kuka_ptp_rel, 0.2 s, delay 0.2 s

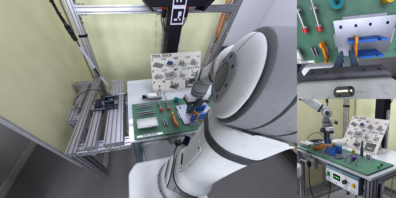R joints 31 -4 128 0 56 -31, 348 -171 99, 0 -1 -100, 0 -100 1, 20. Torso joints 387. Camera 5 137 562, 71 -12 -70, -16 -99 0

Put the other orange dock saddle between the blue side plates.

PTP_REL {A1 -5.07, A2 -1.55, A3 2.30, A4 0.00, A5 -0.74, A6 5.08}
GRIP(25.8)
